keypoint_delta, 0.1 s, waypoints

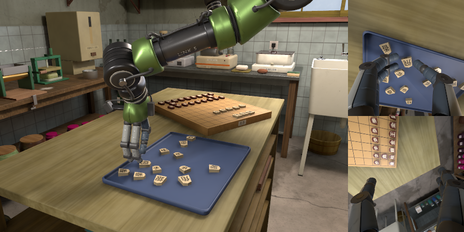R 146 100 1284, -21 96 16, -70 -26 67, 126, tips 0 -75 146, 12 74 147, -12 74 147. L -90 308 647, -2 100 0, 29 1 96, 30, tips 0 24 145, 12 -23 147, -12 -23 147. Base. Camera 349, 0 31 95, 100 1 0

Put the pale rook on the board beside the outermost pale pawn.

R500500500 L501500501500500504498500495t500500500i500500500m500500500 B500500500
